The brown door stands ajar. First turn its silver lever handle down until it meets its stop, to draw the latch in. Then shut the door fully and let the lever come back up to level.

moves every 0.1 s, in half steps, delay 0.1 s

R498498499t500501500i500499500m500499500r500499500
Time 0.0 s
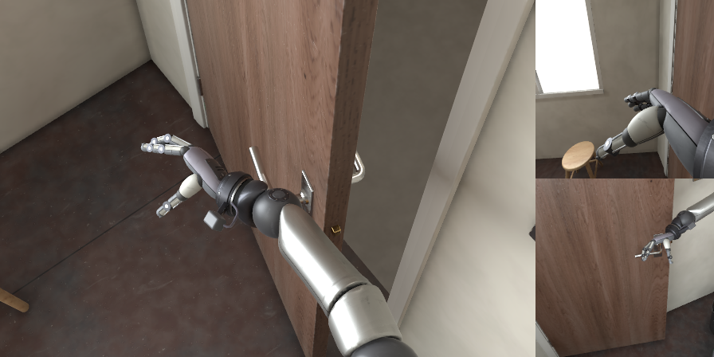C565 R451798387413548494479473594081t513490603i518589604m503590605r489590602e527762306

R502502501499504496500t500509501i500491501m500491500r500491500
R508506503499512491500t500511501i500487501m500488500r500488500
R516512508500522483500t500514501i500486501m500488500r500488500
R526518511499532478500t500502500i500499500m500501500r500494500
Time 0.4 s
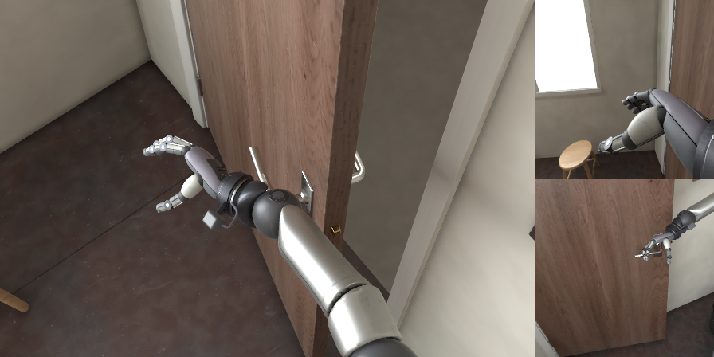C565 R451798388413550496480473594073t513497604i518581605m503583605r490583602e527761305

R533522516501538473500t500512500i500495500m500498500r500494500
R536528517500542470500t500504500i500498500m500496500r500497500
R536528519500542470500m500495500r500497500
R534530518500542470500t500499500i500499500m500495500
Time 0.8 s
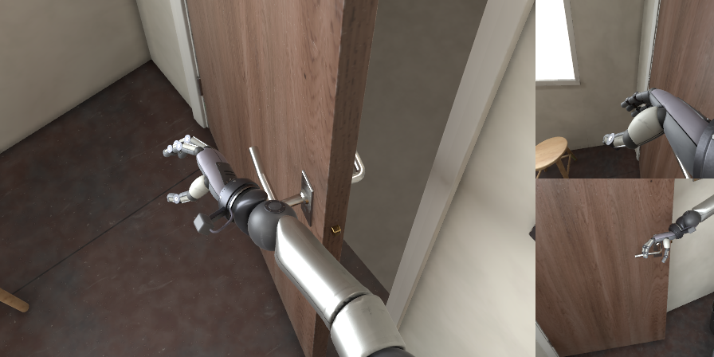C565 R457803391423562514498475597055t513507605i518573606m503576605r490574602e528759302

R534530518500542470500t500509500i500495500m500498500
R535528521500542470500t501520497i500490499m500496499
R535530521500542470500t500504500i500499500m500498500
R533530520500542470500t500492500i500504500m500499500
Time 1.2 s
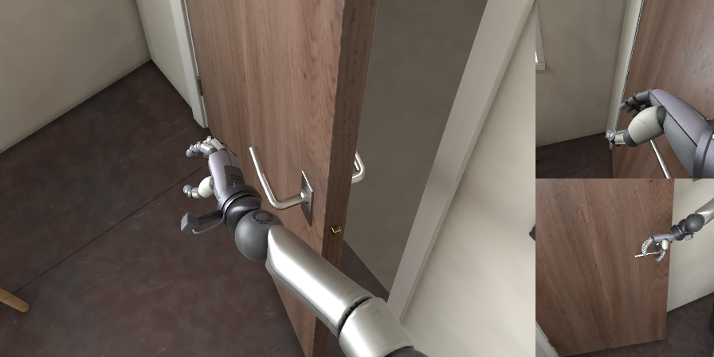C565 R463807394437572528514475596045t513514605i518569606m503573605r490573602e532763303

R531532519500542470500
R531532521500542470500
R531532521500544470500
R531534521500544470500
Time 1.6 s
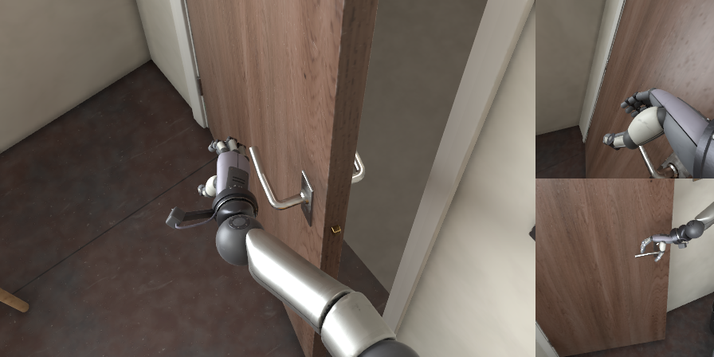C565 R470814399460582541533471590053t513507605i518573606m503572605r490573602e528762305

R529534521500542470500
R528536523498542470500
R526536522498542470500
R526536522500542470500
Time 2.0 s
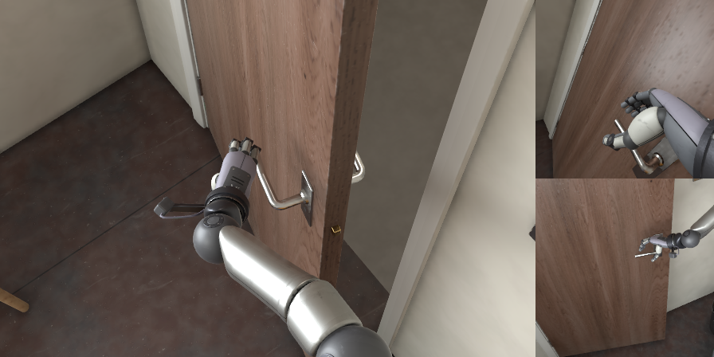C565 R475819402481586547546465582054t513506605i518573606m503572605r490573602e518760309

R524538521500542470500
R524540521500542470500
R524542521500542470500
R524544523500542470500
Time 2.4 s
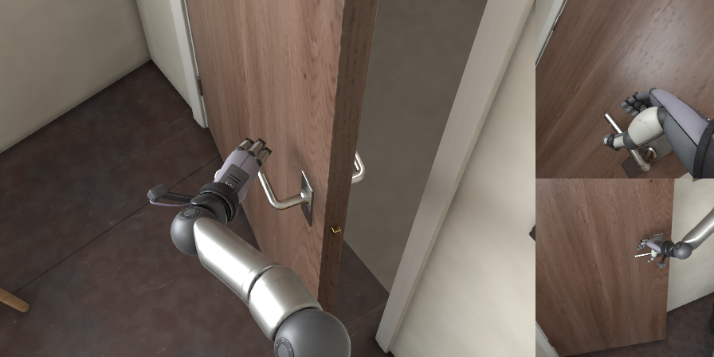C565 R481826406510587548559456568054t513506605i518573606m503572605r490573602e506763315

R520542522500542470500
R519540519500542470500
R514536515499538472500
R511530512500532477500
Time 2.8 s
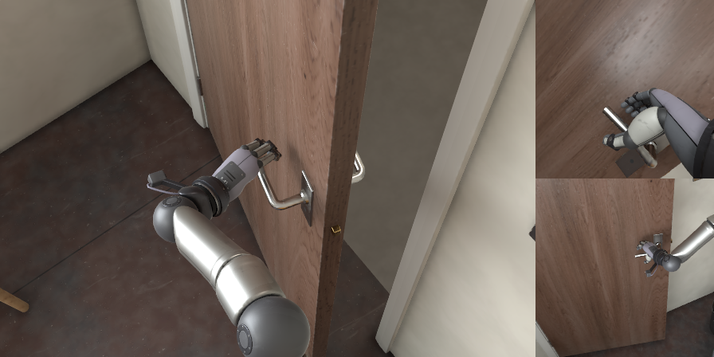C565 R486833410535584542565446553054t513506605i518573606m503572605r490573602e494773322

R507524509499522485500
R506516506501512492500
R508510503
hold
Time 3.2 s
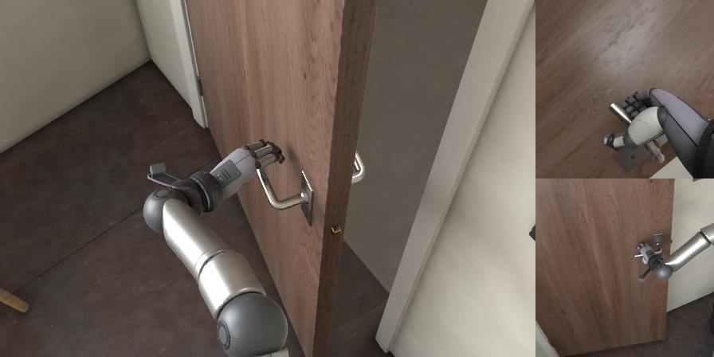C565 R487837412547581537567441546054t513506605i518573606m503572605r490573602e487782326

hold
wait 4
R497496497
hold
hold
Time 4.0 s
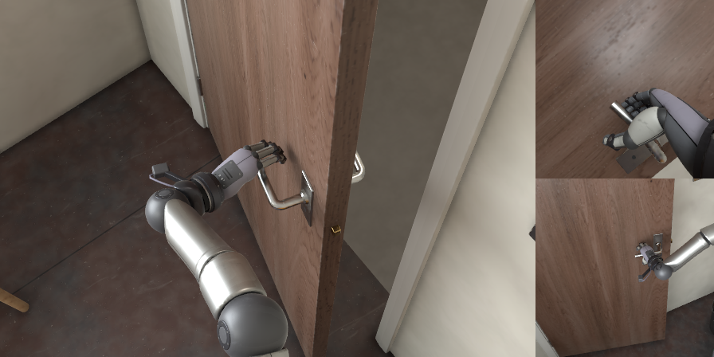C565 R488837412547580537566441545054t513506605i518573606m503572605r490573602e487783326

R499498497
hold
hold
R505510504t500505500i500496500m500495500r500495500
R512524508t500512500i500489500m500488500r500488500
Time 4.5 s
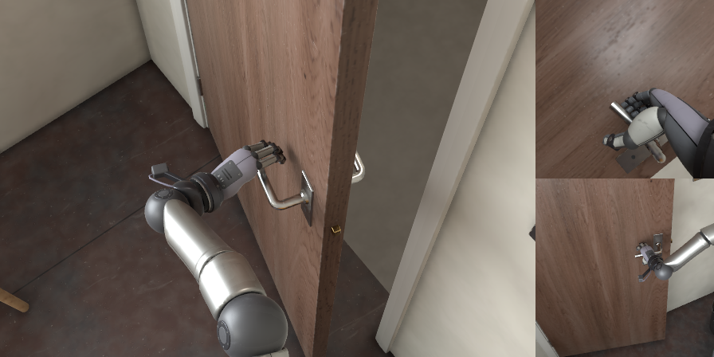C565 R488837412547580537566441545054t513506605i518573606m503572605r490573602e487783326

R515536512i500489500m500488500r500488500
R515540512t500501500i500498500m500499500r500494500
R514542509496500499500t500509498i500495499m500498499r500496500
R509540503491500495500t500502500i500496500m500498500
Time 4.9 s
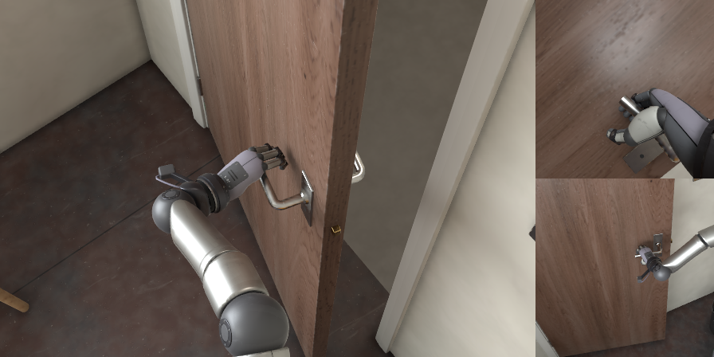C565 R490842413547580537567441545034t513516605i518563606m503562605r490562602e488786327

R508542496478500490500t500504500
R507542487467500486500t500506499i500495499m500498500
R507550479457500483500t502520494i500488497m500494498
R511554474453500482500t500500501i500501500m500499500
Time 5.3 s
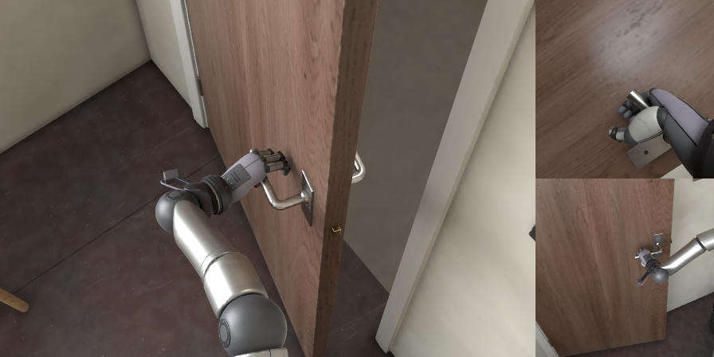C565 R492848413551582527563443552025t513521604i518558605m503560605r490560602e487791329

R513552469452500481500t500495501i500503501
R514550465452500481500i500507502
R516548461452500481500
R515546458453500482500i500501500
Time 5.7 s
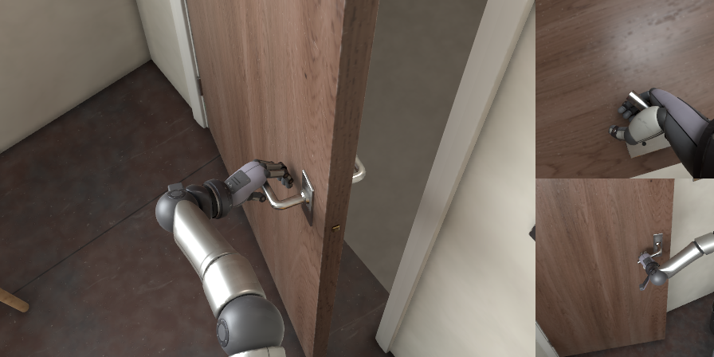C565 R493854409559581508559451565025t513522604i518559605m503559605r490560602e486796330

R516540459459500484500
R515534463467498486500
R512524470477498492500
R508522477489500496500
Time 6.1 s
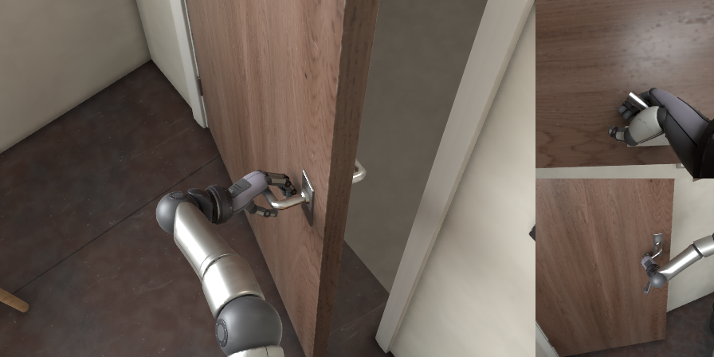C565 R496858403567573487554464576027t513520604i518559605m503559605r490560602e486799330

hold
Ri500499500
hold
hold
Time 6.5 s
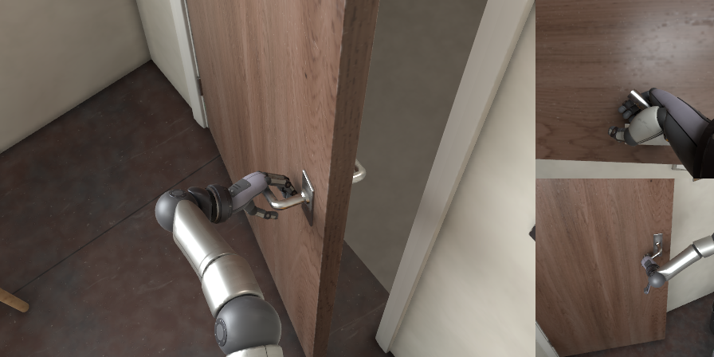C565 R496858402567572483555467577027t513520604i518560605m503559605r490560602e486799330

R518522490504496499500
R532522494506492500500i500499500
R552522503506490500500
R574522511506486502500i500499500
R593522520504484501500
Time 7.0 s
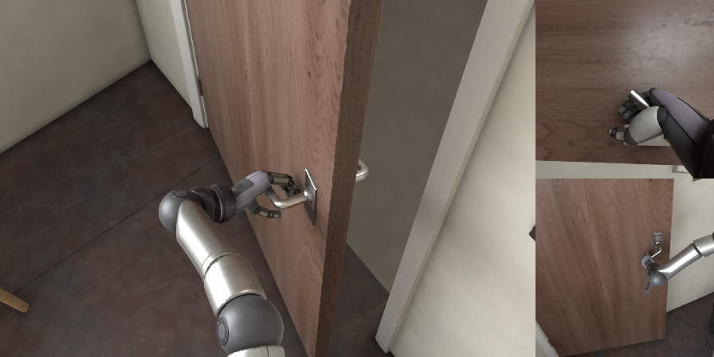C565 R497858403568572485553466578027t513520604i518559605m503559605r490560602e487798330

R607522527504482501500
R615522534504480501500
R616522536504478501500
R613522540504478501500
